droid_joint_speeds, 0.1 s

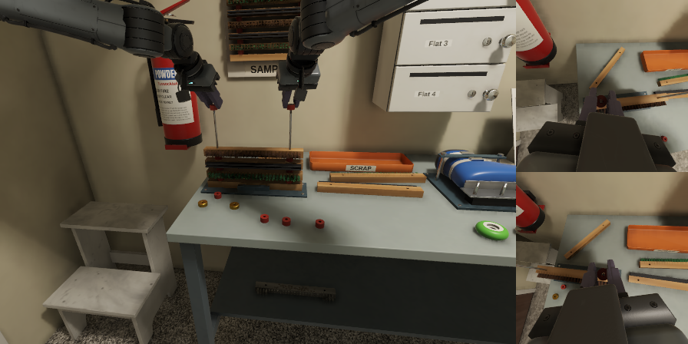R joints -38 30 -44 124 36 -33 1, 237 -121 274, 65 18 -74, 26 -96 0, 21. L joints -21 36 -67 121 54 -37 5, 236 97 273, 65 -17 -74, -26 -97 0, 21. Torso joints 691. Base. Camera -514 -140 402, 90 14 -41, 14 -99 -3

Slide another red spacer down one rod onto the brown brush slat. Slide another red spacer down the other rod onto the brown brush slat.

[0.00, -0.02, -0.03, -0.17, 0.00, 0.27, 0.07, 0.88, 0.04, 0.06, -0.09, -0.16, -0.03, 0.24, 0.23, 0.87, 0.000, 0.000, 0.000, 0.00]
